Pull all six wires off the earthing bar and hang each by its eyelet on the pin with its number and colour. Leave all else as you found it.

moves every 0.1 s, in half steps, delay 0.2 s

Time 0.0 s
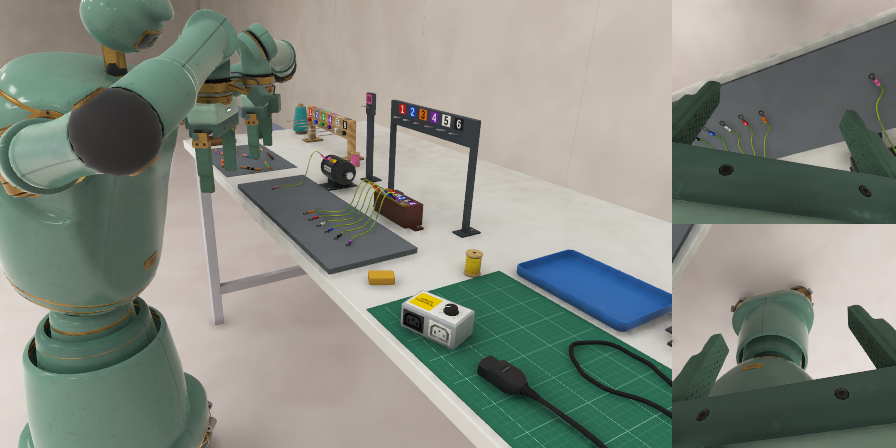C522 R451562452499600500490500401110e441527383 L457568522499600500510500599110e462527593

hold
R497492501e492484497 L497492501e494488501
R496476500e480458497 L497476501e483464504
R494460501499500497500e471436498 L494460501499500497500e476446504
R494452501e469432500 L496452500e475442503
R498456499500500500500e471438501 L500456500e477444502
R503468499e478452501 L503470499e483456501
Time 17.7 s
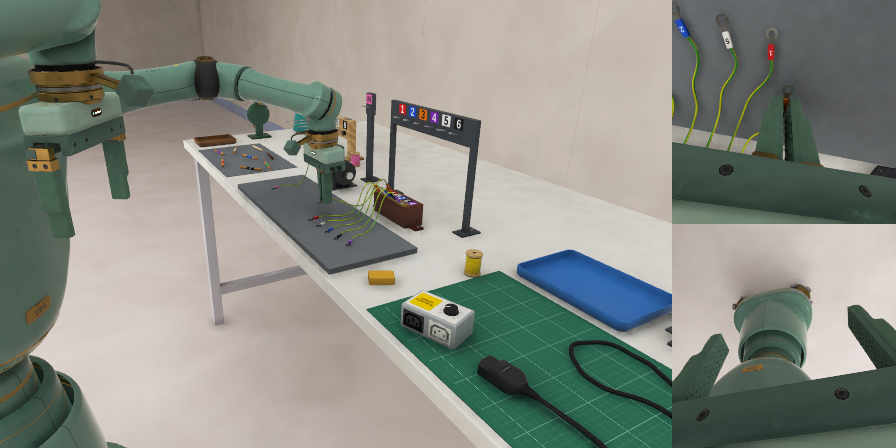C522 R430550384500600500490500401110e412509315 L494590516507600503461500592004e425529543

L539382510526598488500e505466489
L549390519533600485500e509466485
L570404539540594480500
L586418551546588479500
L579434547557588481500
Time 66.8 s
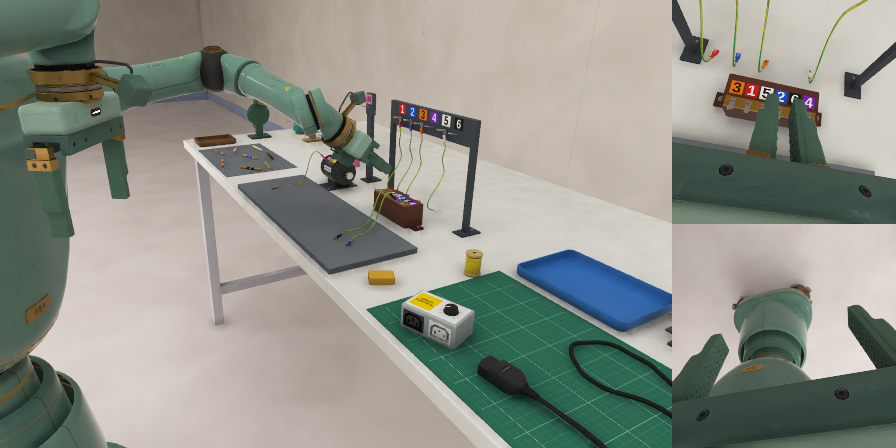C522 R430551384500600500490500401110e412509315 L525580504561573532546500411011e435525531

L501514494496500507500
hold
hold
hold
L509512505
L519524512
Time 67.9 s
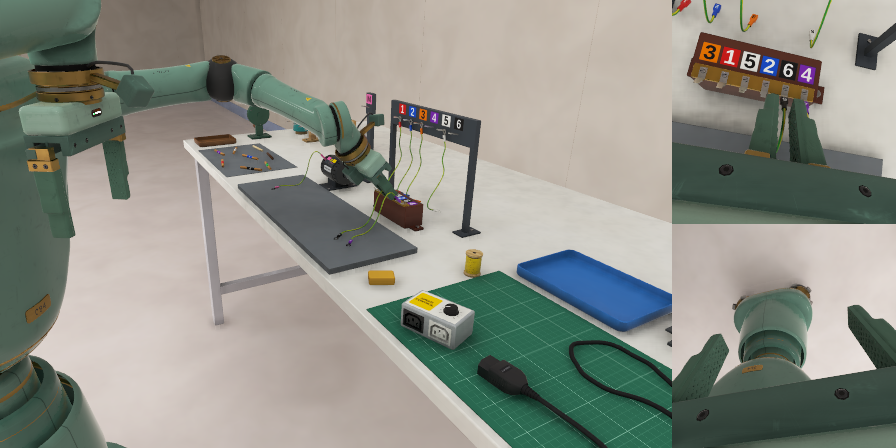C522 R430551384500600500490500401110e412509315 L530589505557577530546500411011e439530526

L502502501
hold
L500500500500500500489
hold
hold
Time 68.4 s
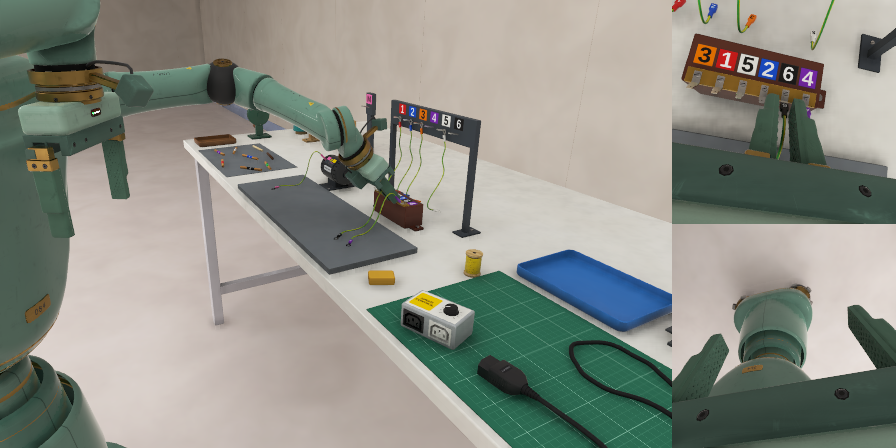C522 R430551384500600500490500401110e412509315 L531590506557577529546500411009e439531526

hold
L497498501
L494494499
L490488496
L487484494
L484478492
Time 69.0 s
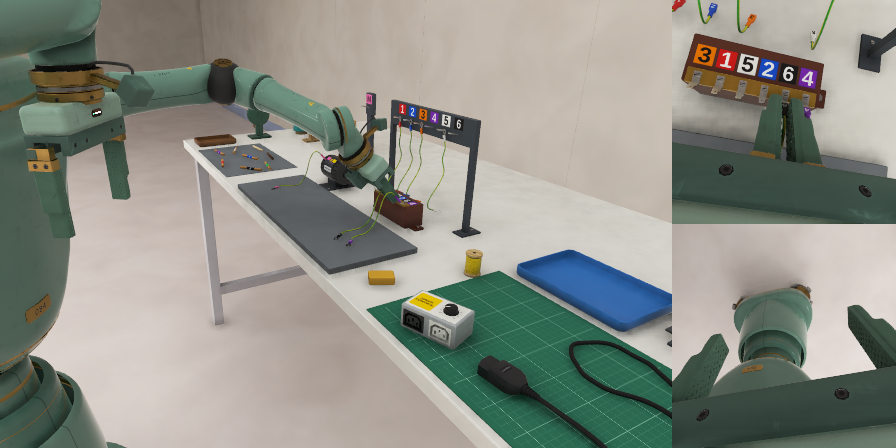C522 R431551384500600500490500401110e412509315 L531590506557576530546500411006e439531526

L480474490
L482472491
L505486503
L528496515
L540506520
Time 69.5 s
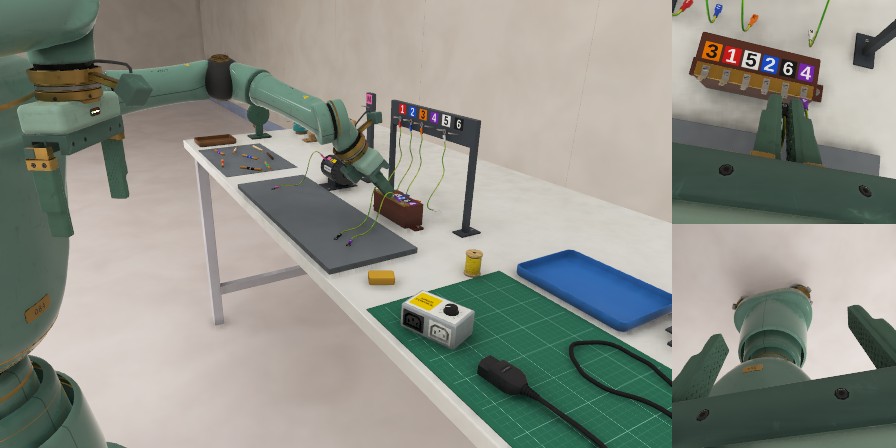C522 R430550384500600500490500401110e412509315 L527586504557576529546500411006e438529527

L540512520500500500500
L532522517
L520526513
L510516506
hold
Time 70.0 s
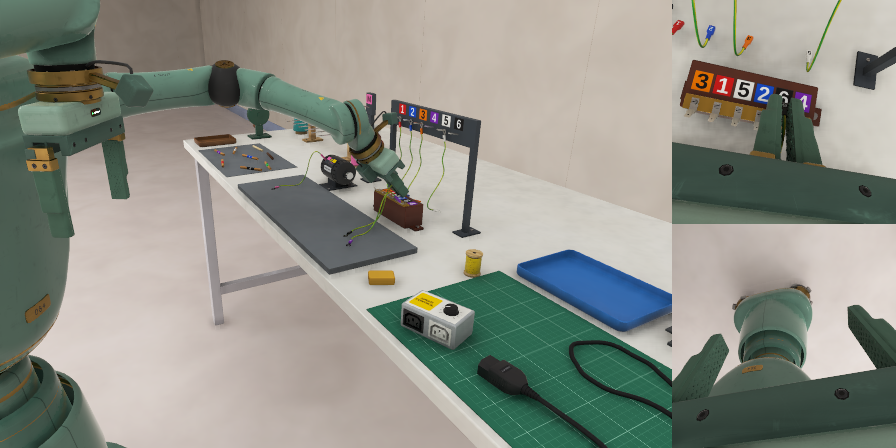C522 R431551384500600500490500401110e412509315 L537590509556577530546500411006e441533522

hold
hold
L499500502500500500510
L499498502500500500507
hold
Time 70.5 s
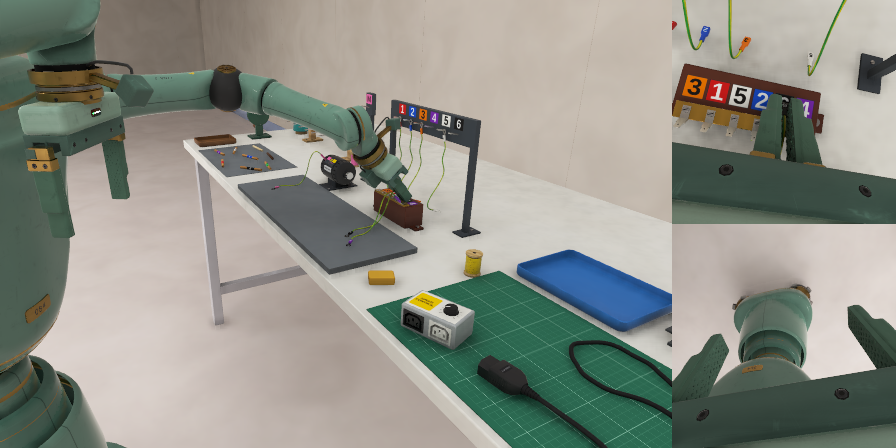C522 R431551384500600500490500401110e412509315 L538591510557577530546500411006e442534521

L495488497497496498500
L490474494490488496500e500482504
L480460487471462494500e498470503
L470454479447434491500e495468504
L465460476435414488500e496472502
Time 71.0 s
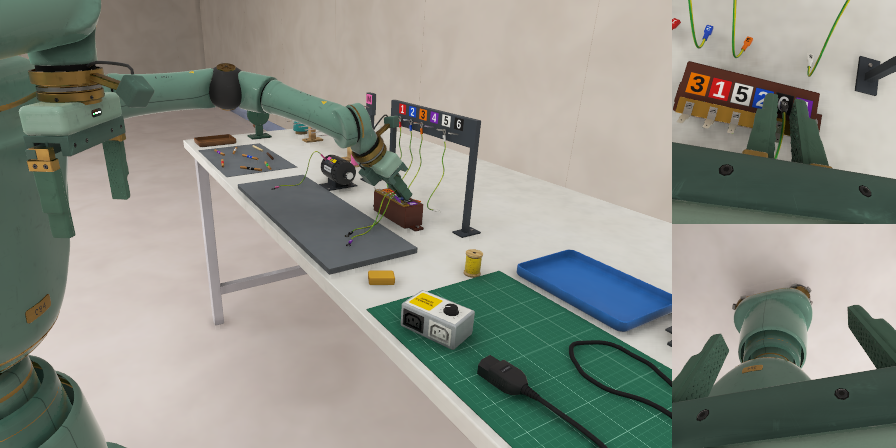C522 R431551384500600500490500401110e413509315 L537588509556577529552495415013e441530522

L465470476434404489500
L465480476437402492500
L466484474439400493500
L465488476442396495500e500480493
L467492477446394497500e502478489
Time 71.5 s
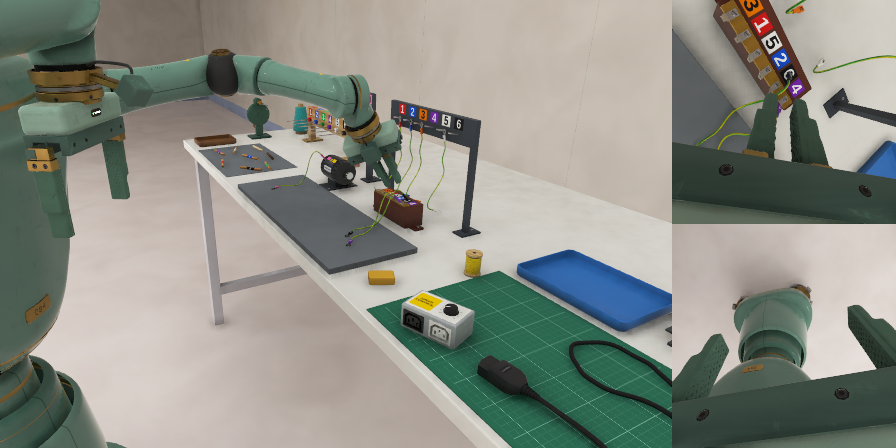C522 R431551384500600500490500401110e413509315 L527579502541588522590457502013e440525523

L468496476451394500500e504482486
L468500476455392500500e503486488
L467500477458390503500e500482488
L467504477462390505500e500484488
L469510478466388505500e504486486
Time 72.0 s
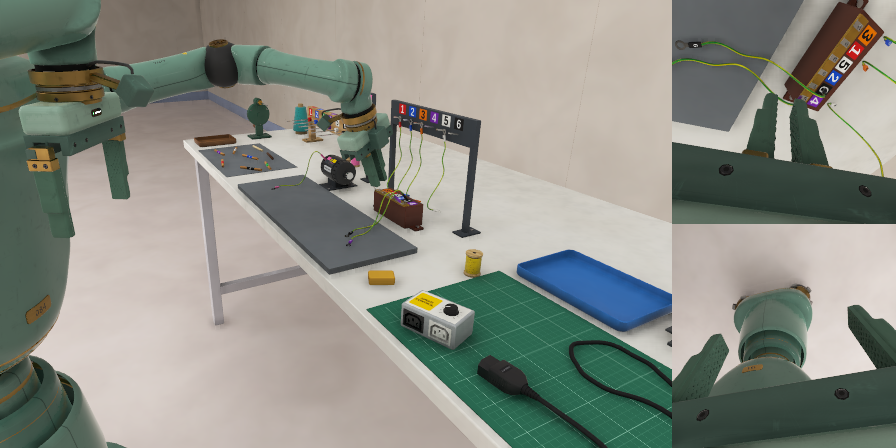C522 R431550384500600500490500401110e413509315 L520578497527595514549474583013e440520520

L469514478470388507500e503488488
L467520477473386509500e504498490
L465528476477386511500e506510494
L469544478483396513500e506524499
L472554480488414511500e506526499
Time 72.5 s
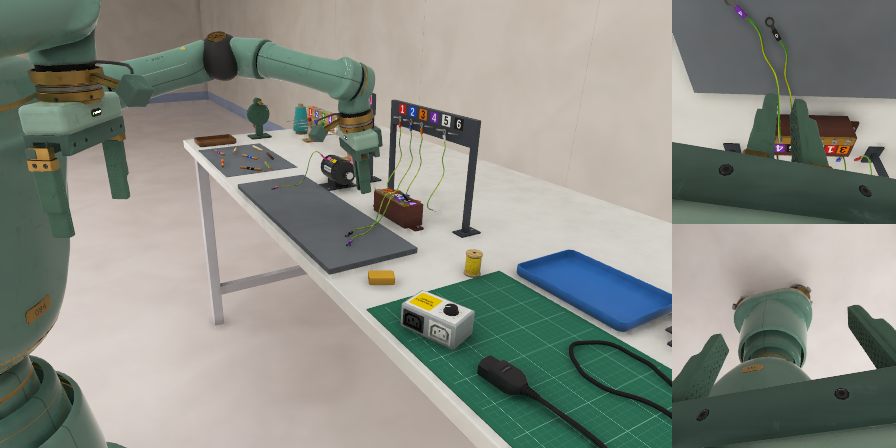C522 R430550384500600500490500401110e413509315 L511582491510599505452500588013e441518517

L478552486492442509500e506524499
L486538492495472504500
L494522499499490502500
hold
hold
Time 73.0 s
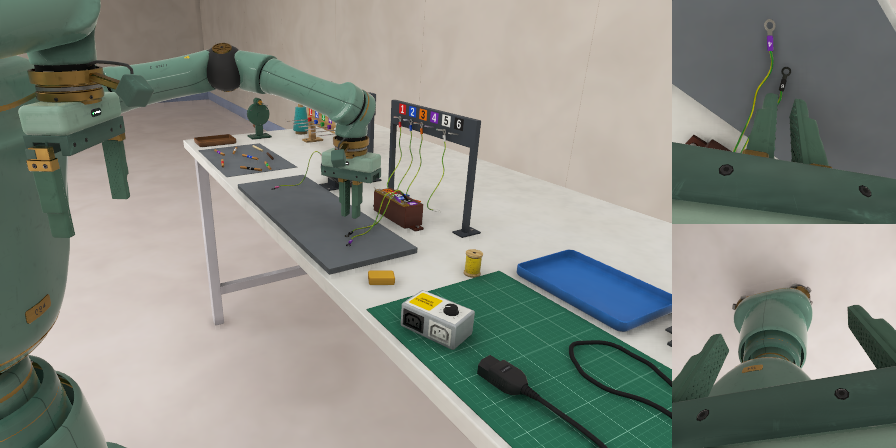C522 R430551384500600500490500401110e413509315 L506594487500600500413500549013e442523517

hold
L501512498500504500500
L503526495500506500500
L503530495
L502524497501504498500
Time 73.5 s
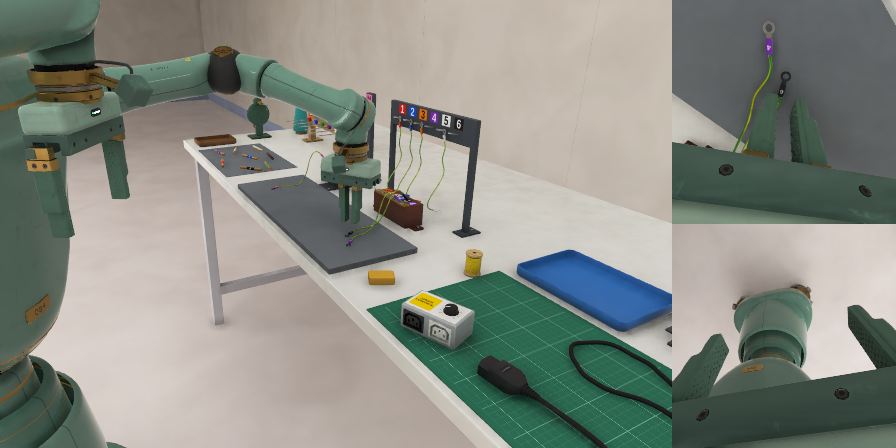C522 R430551384500600500490500401110e412509315 L507598487500600500413500550013e443525516

L501518498
L498512499
L500506500
hold
hold
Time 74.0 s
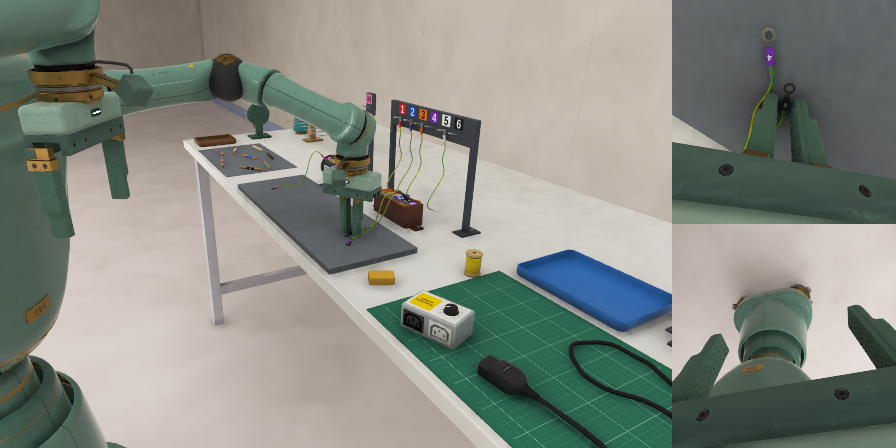C522 R430550384500600500490500401110e413509315 L507602486501600500414500552013e444528516

hold
L498500499499498502497
L498500499500498500487
L500500500500500500500
hold
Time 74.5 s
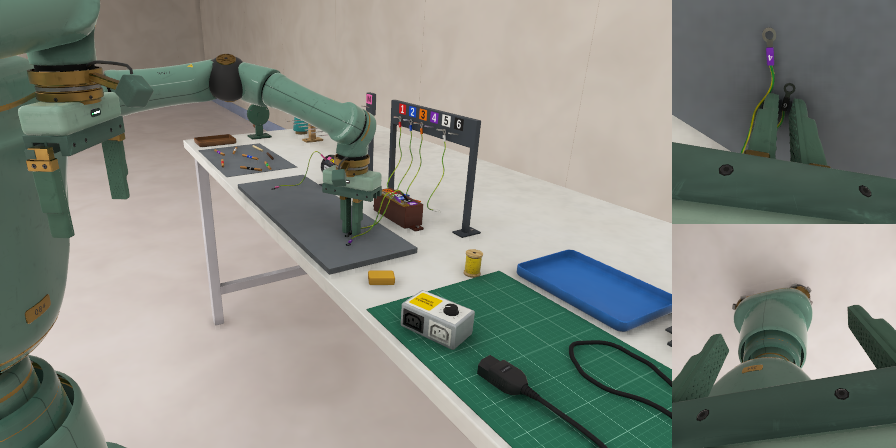C522 R430551384500600500490500401110e413509315 L507602486500600500414500551004e444528516

hold
L499498502
L500486500501506498500
L503470502503516495500
L508442503505536491500
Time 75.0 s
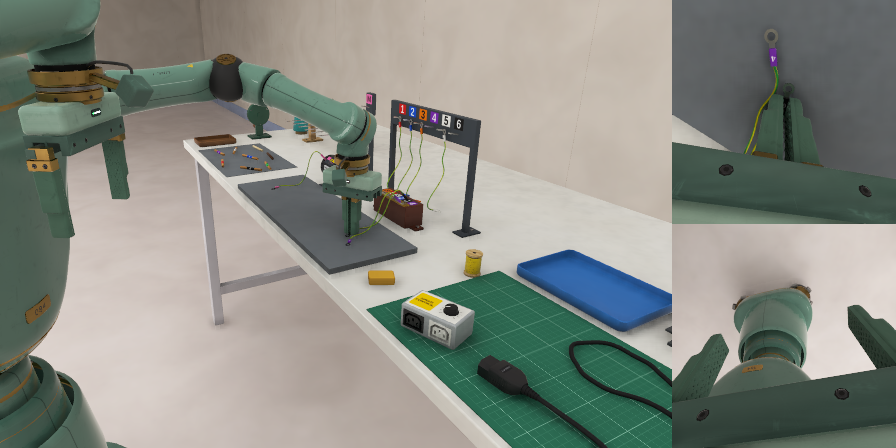C522 R431551384500600500490500401110e412509315 L507601486501600500415500553004e444527516

L511418505508556491500
L516402512514576490500
L515396521517592492500
L514400530521600492500
L517408537524600491500e484474518
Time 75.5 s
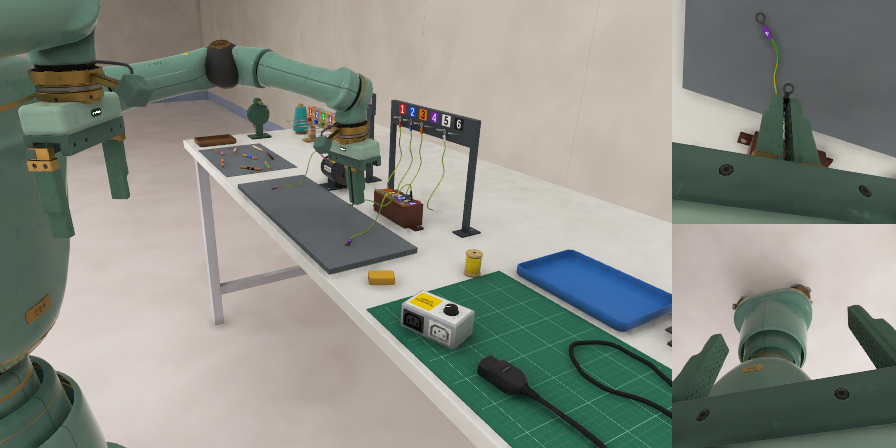C522 R430551384500600500490500401110e412509315 L511580489511599506457500590004e441520519

L527416547530598490500e486478515
L538422561535596489500e489486514
L549432568542592489500
L559438572546590486500
L561452557553588486500
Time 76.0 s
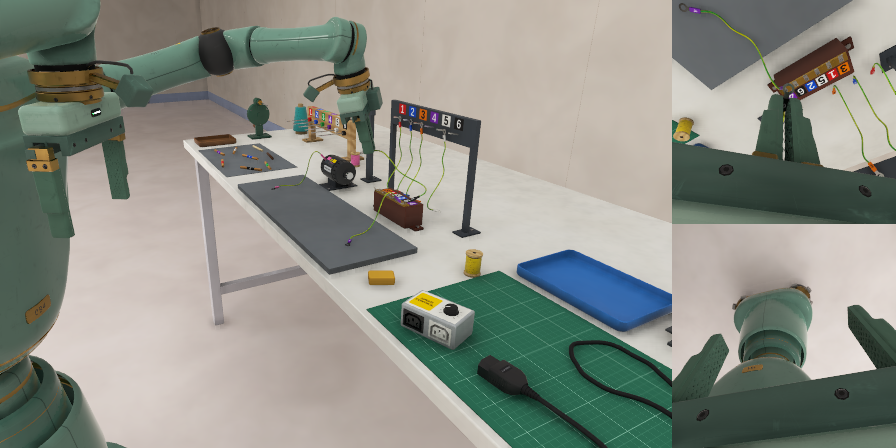C522 R430550384500600500490500401110e412509315 L519558502530594516541473587004e437515523

L558462536562588487500
L552472515568586488500
L546476505575580490500e495506509
L542482497581574487500e499506509
L538486488587566485500e496508510
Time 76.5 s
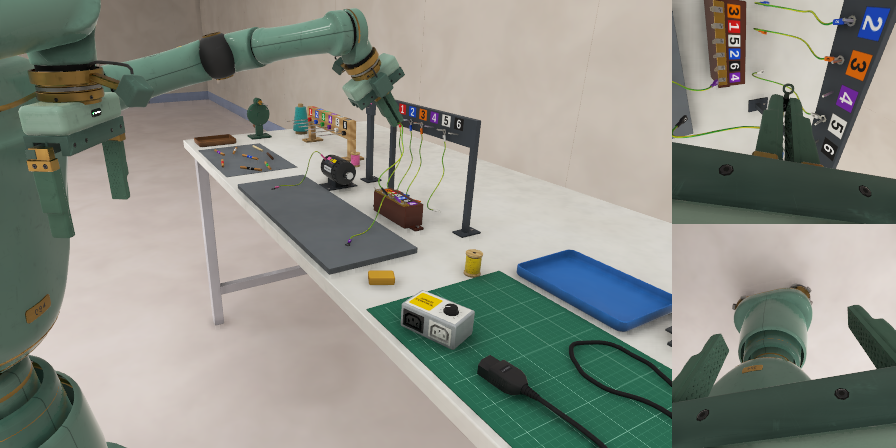C522 R430551384500600500490500401110e412509315 L534549511557576531578438510004e437518524

L535490482592558484500
L536492475598548483500
L538496472601536478500
L539496468600526475500
L534498467591516474500e528528454
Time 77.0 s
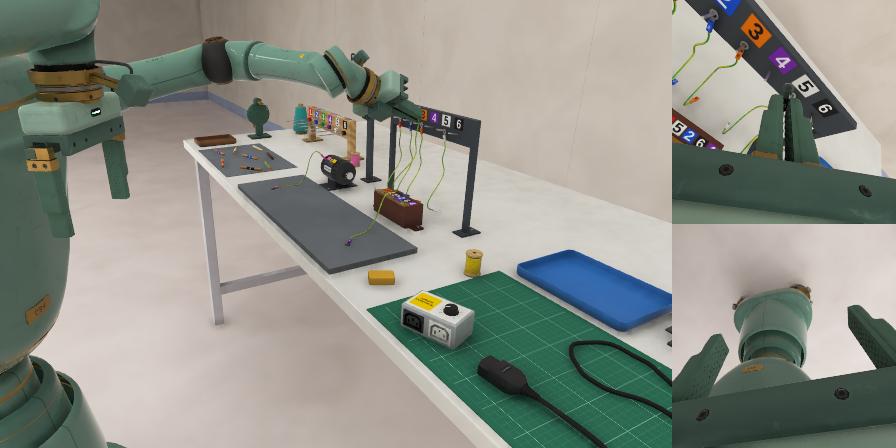C522 R430550384500600500490500401110e413509315 L544546507583533545556460428004e439521523

L531500470580508474500e529530445
L529510473557502472500
L527520475536500473500
L520534479514502485500
L513538487500502504500
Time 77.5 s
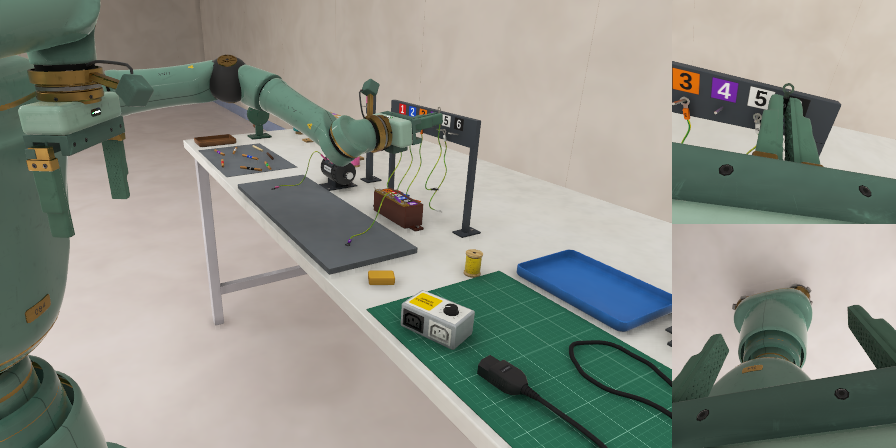C522 R430551384500600500490500401110e412509315 L553547501587484546547500412004e446531509

L506538494485500528500
L502534497476500542500
L500520496483500532500
L501508498493500515500
L500502500
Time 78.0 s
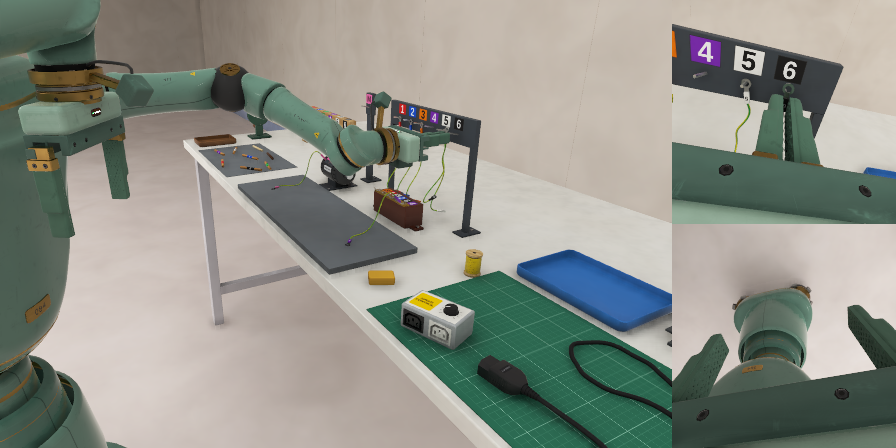C522 R430550384500600500490500401110e412509315 L555556499588505546547500411004e447531508

hold
hold
L502502501
L507508504498502499500
L509508505
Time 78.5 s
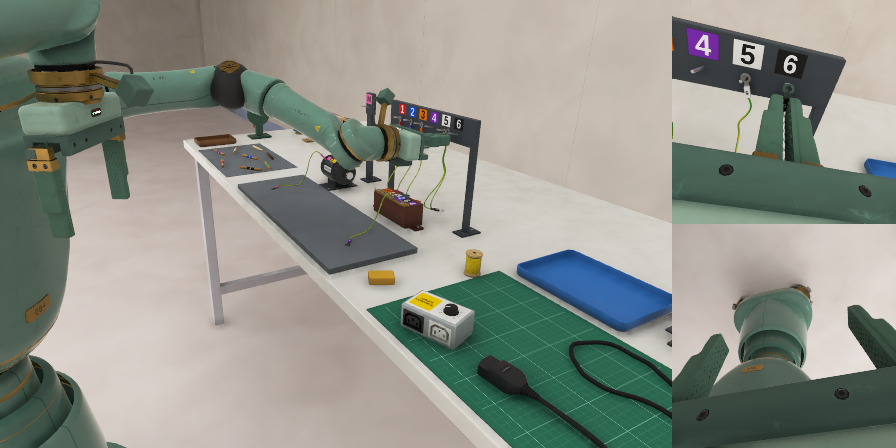C522 R430550384500600500490500401110e412509315 L555556499588507546547500412004e447531508

L507504507
L510502506
L515502507
L515502507
L512502507
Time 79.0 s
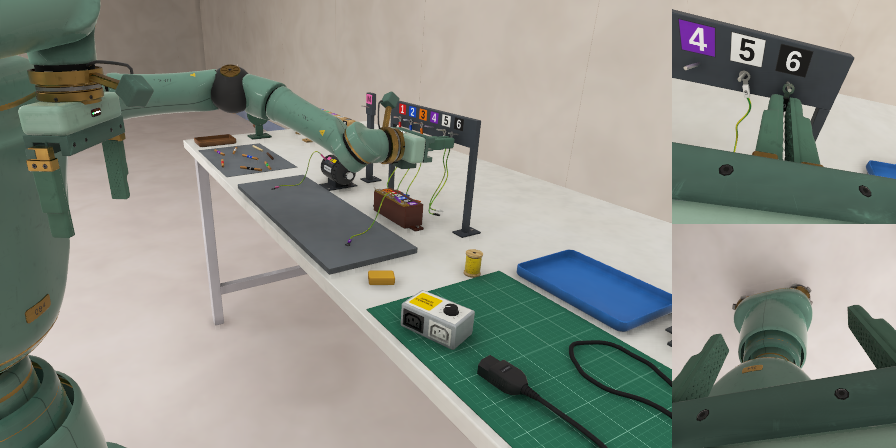C522 R430551384500600500490500401110e412509315 L558558501589507546546500411004e447533505

L506502506
L502500501
hold
hold
hold
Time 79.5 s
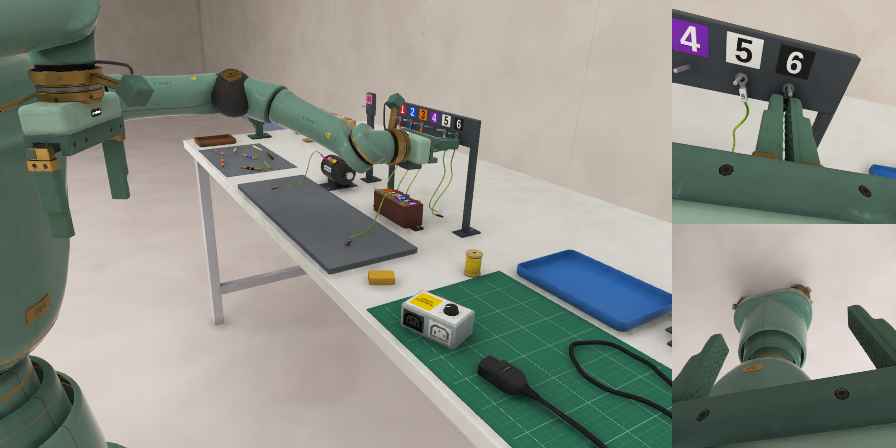C522 R430551384500600500490500401110e412509315 L560559502589507546546500411004e448534504

hold
hold
L500500500
hold
hold
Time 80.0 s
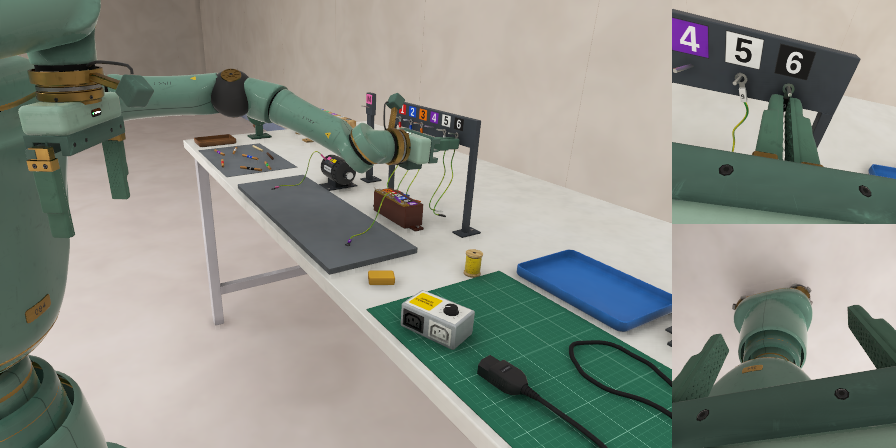C522 R430551384500600500490500401110e412509315 L560559502589507546546500411004e448534504

hold
L498500499500500500513
hold
hold
hold
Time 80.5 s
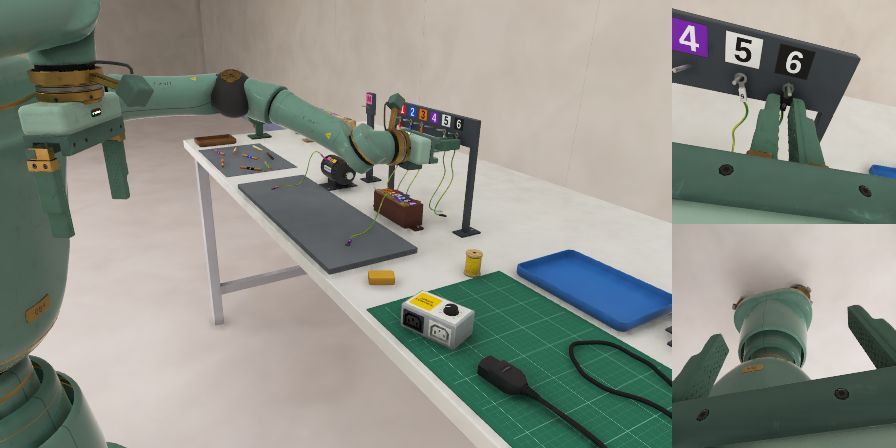C522 R431551384500600500490500401110e412509315 L560559501589507546546500411017e448534504

L489498498499500502500
L472500492497500505500e495478523
L449508487492500516494
L426526487484498533500
L411542487476498546500
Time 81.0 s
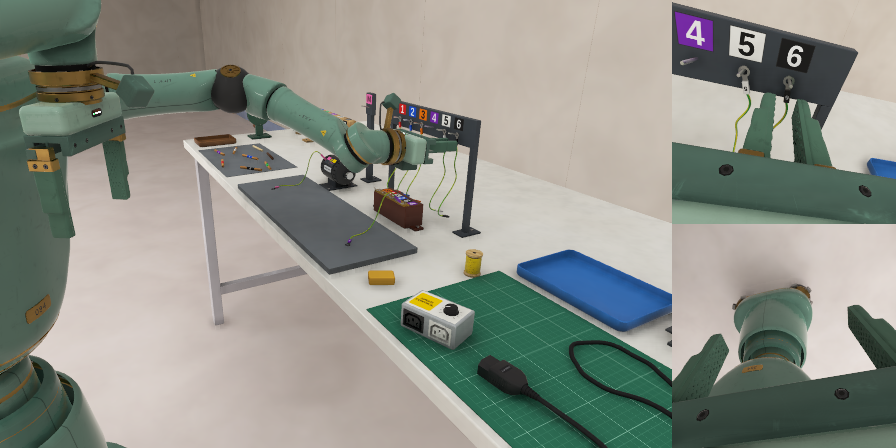C522 R431551384500600500490500401110e413509315 L555560500588513545546500411011e446530509

L406556491470500557500
L411566496469500561500e476476546
L416576499468498563500e482486533
L433572501471498555500e488500523
L464554506480500537500e494508513
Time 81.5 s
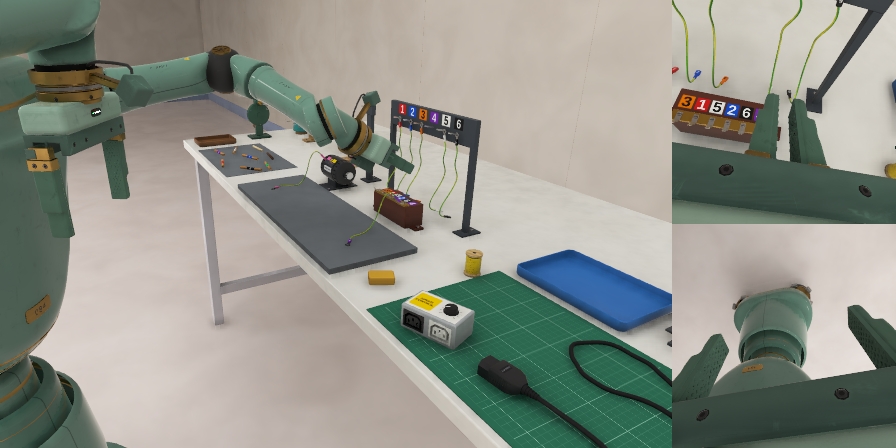C522 R430551384500600500490500401110e412509315 L530577498566566535546500411011e440524523

L487534506490500520500
L496514502
hold
hold
hold
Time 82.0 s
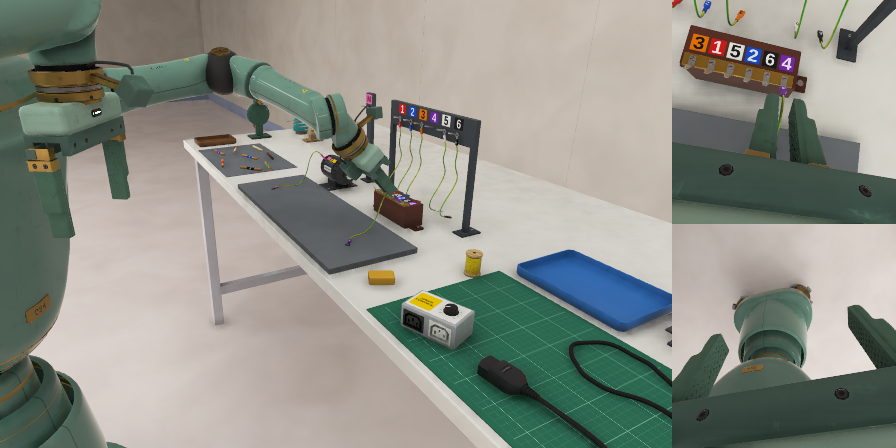C522 R430551384500600500490500401110e412509315 L527583498557576530546500411011e439525524

hold
L509514505
L520526510499500502500
L523530512
L519524512
L512518507
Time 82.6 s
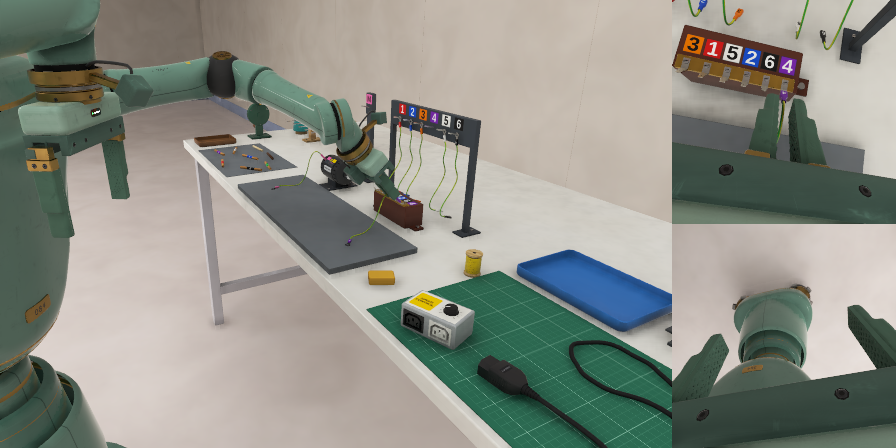C522 R431551384500600500490500401110e412509315 L531587500556577530546500411011e441528522

L509512505
hold
hold
hold
L499498502500500500489
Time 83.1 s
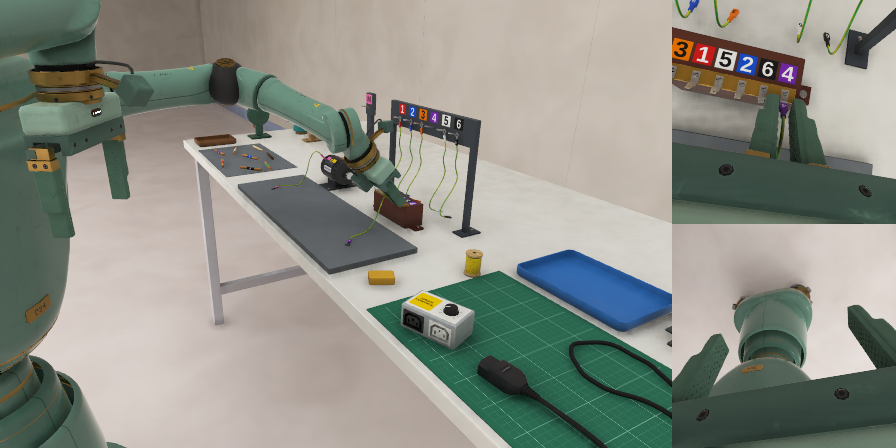C522 R431551384500600500490500401110e412509315 L533591501557577529546500411011e442530521

hold
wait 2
L497496498
L493492496
L490486494
L486480492
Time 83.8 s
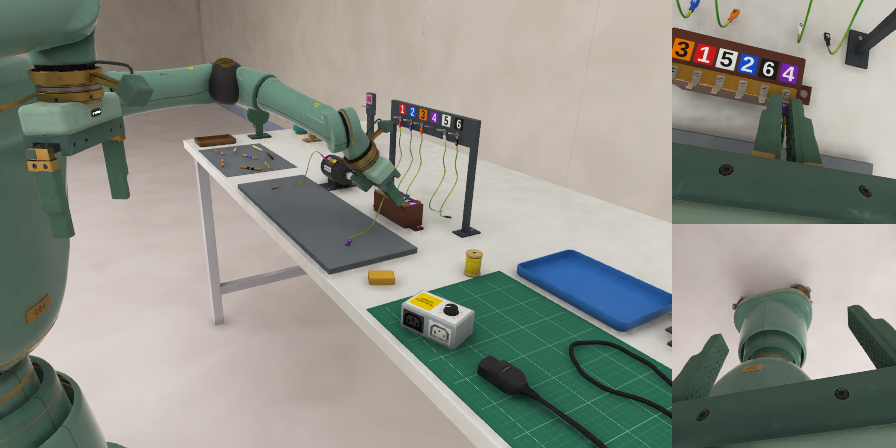C522 R431551384500600500490500401110e413509315 L533590501557577530546500411006e441530521

L482476491
L480472490
L493478496
L518492509
L534502517
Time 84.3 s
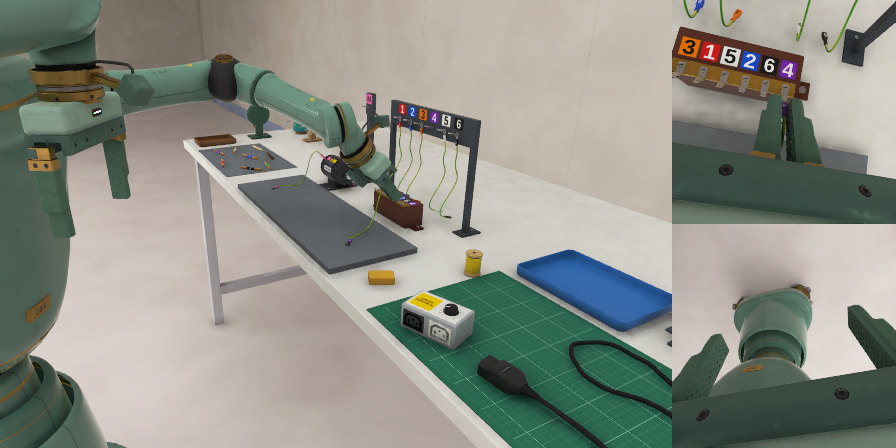C522 R430550384500600500490500401110e412509315 L530586500557577529546500411006e440528523

L538508521
L535518519
L528526515
L515524509
L505510503
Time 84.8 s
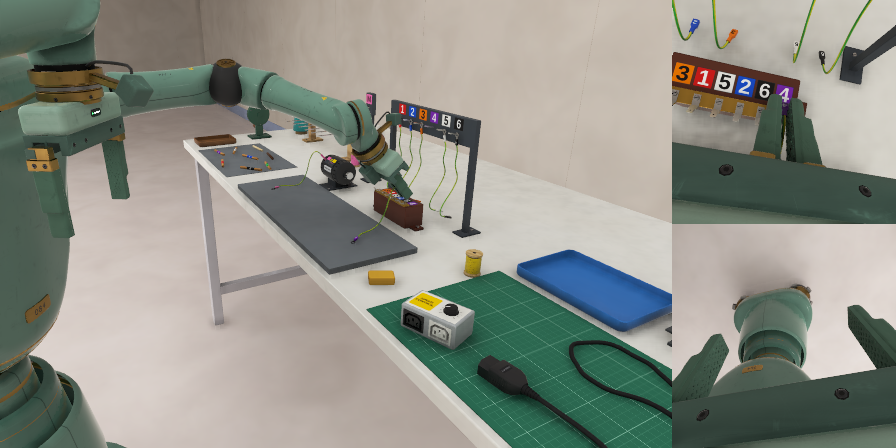C522 R430550384500600500490500401110e412509315 L539589504556577529546500411006e444532517

hold
hold
hold
L500498500500500500510
L500498500500500500507
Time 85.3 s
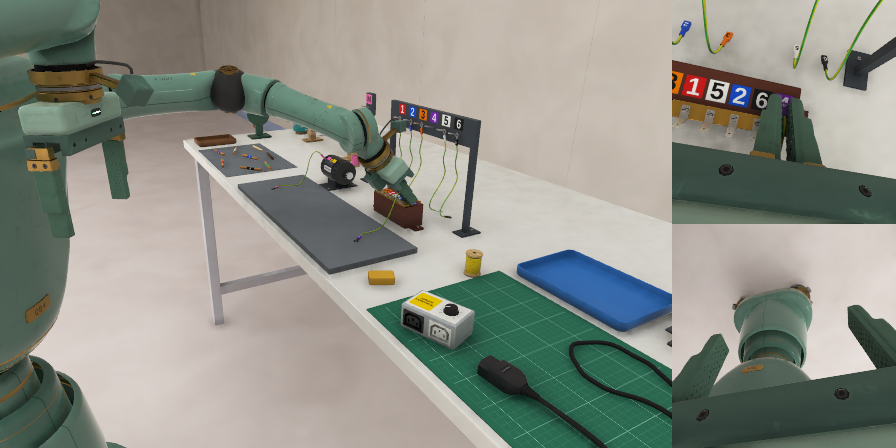C522 R430551384500600500490500401110e412509315 L540591505557577529546500411006e444534516

hold
hold
L497494501498498499500
L492482497494494499500
L488468493483480497500
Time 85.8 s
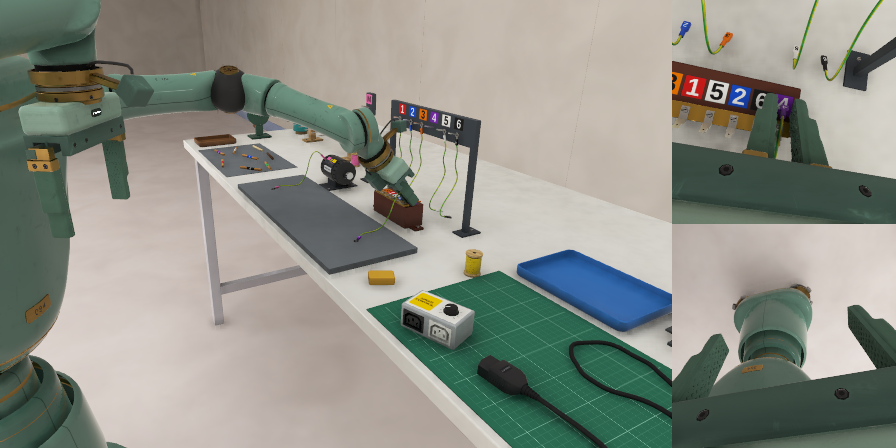C522 R430551384500600500490500401110e412509315 L540591505557577529546500411013e444533516

L479460485463452491500e495470504
L472458478445428490500e497468501
L470464477438416490500e499472497
L471474475438410490500
L473482476443408490500
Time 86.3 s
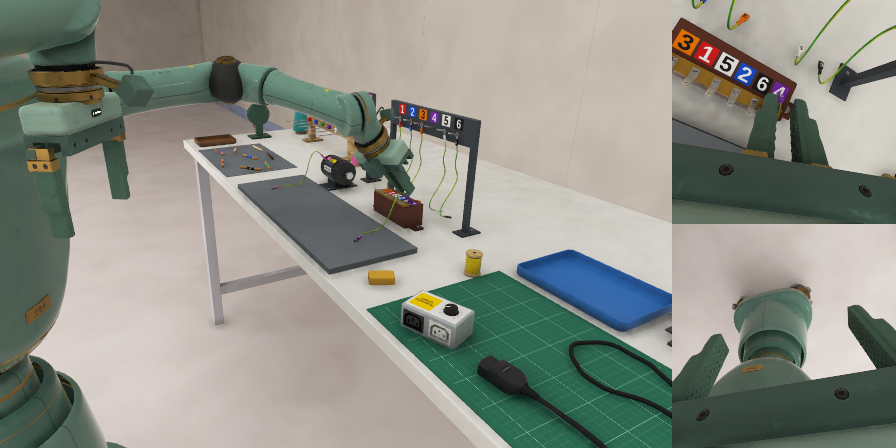C522 R430551384500600500490500401110e413509315 L536583502551582526575473440013e443527518

L473486476444406491500
L473490476447406495500
L473492476450404497500e502482485
L474496477454402498500e504482482
L473496479456400499500e502480485
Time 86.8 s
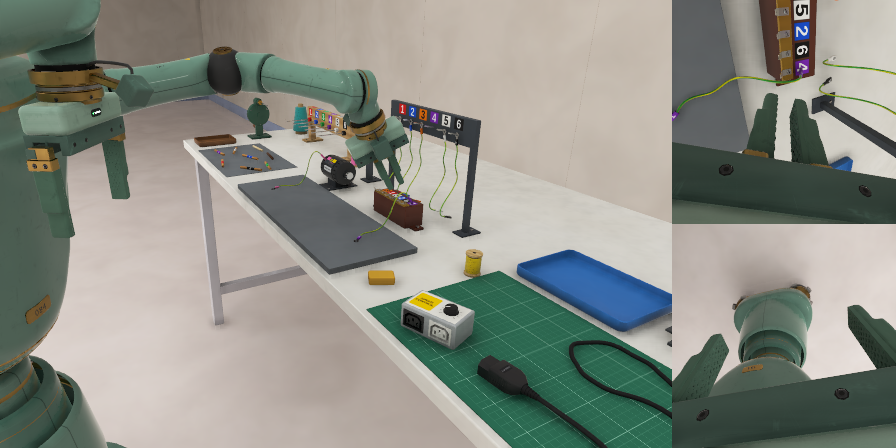C522 R430550384500600500490500401110e413509315 L529579495537591519585458533013e443523516

L472500478460400501500
L473502479463398503500
L474506477467396503500
L474508477469396504500
L473512476472396506500
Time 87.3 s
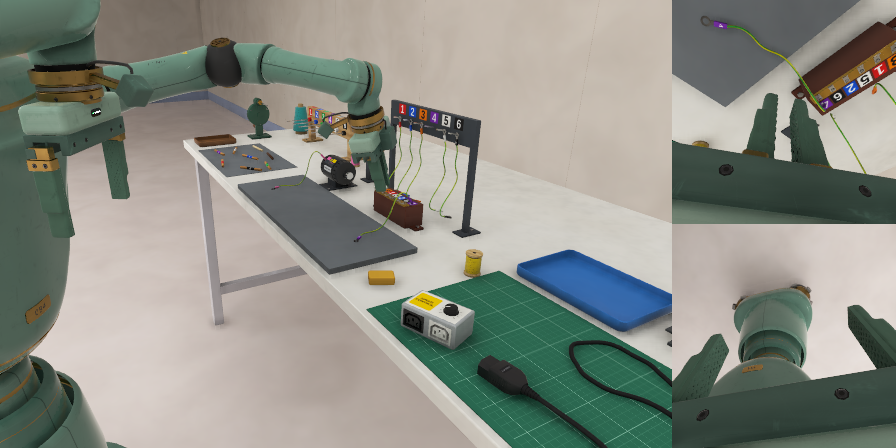C522 R430551384500600500490500401110e413509315 L522579489522597512519484597013e444520512

L472516478476394509500
L472526478479394511500e507512488
L473534479484398511500e506524494
L475548480486412510500
L477552484492432509500e504530500
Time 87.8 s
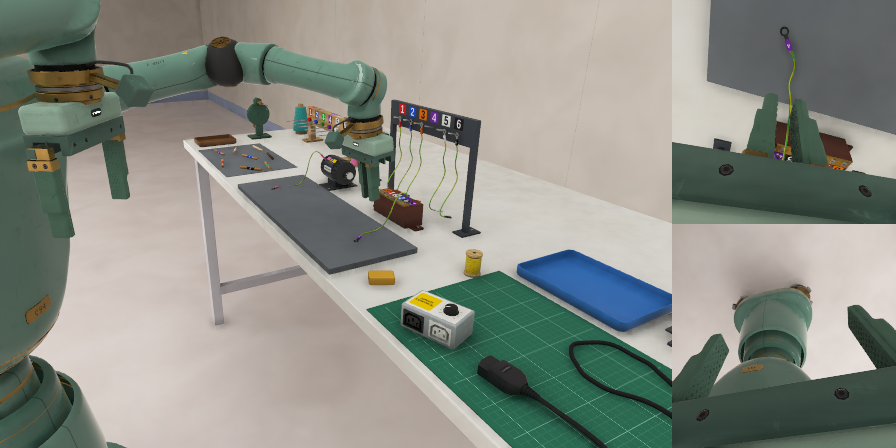C522 R430551384500600500490500401110e413509315 L515584483507600504431502573013e445522509

L483544489496460507500e503528502
L491528495
L498512499498496499500
hold
hold
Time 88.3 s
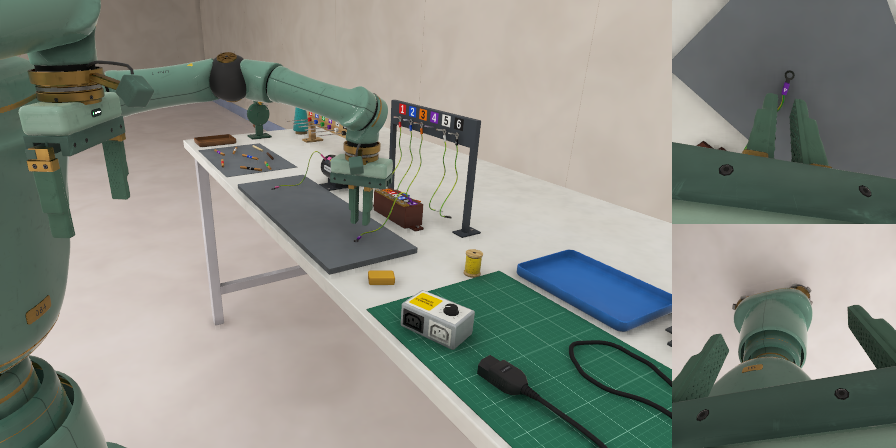C522 R431551384500600500490500401110e413509315 L511595480500600500408499538013e446527509

L497512501500504500500
L497526501500506500500
L499530502500506500500
L499524502
L500518500
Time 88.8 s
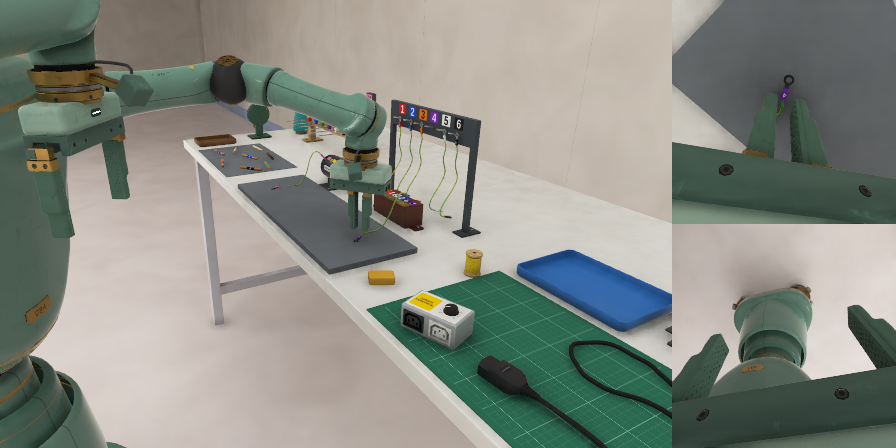C522 R430551384500600500490500401110e413509315 L511598480500600500408500540013e446530509

L500512500
L498506499
hold
hold
hold
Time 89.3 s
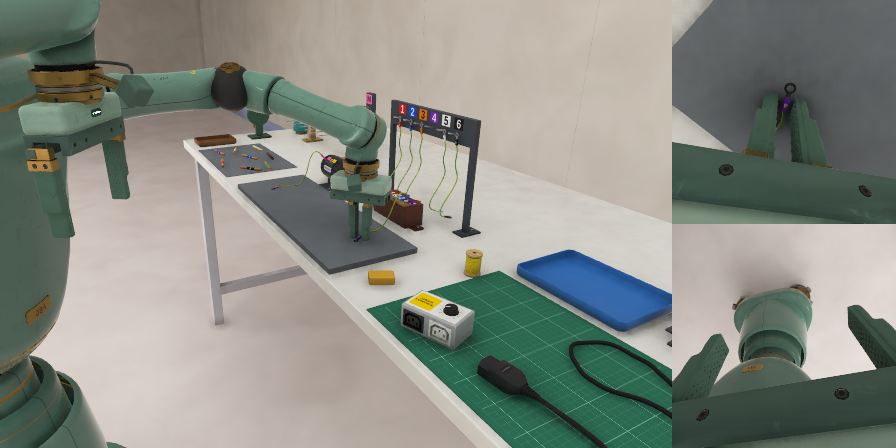C522 R431551384500600500490500401110e413509315 L511602480500600500409500541013e447531509

L500500500500500500487
hold
hold
hold
L500492500501504498500
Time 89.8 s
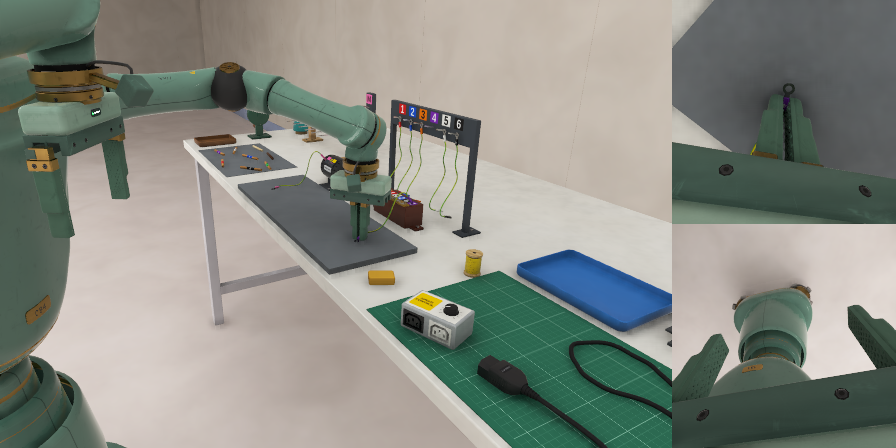C522 R430551384500600500490500401110e413509315 L511602480500600500409500541004e447531509

L502480501502512497500
L506456501503528495500
L511428505507548493500
L515408509511570490500
L514400518515588491500
L514402527520600491500e483460520
